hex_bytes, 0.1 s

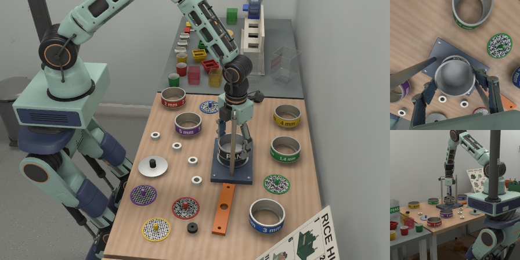R 103 859 964, -1 100 0, 62 0 -78, 96. Base. Camera 934, -1 64 77, 100 2 0

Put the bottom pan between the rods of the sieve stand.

8007FC8488008008005F8800800800
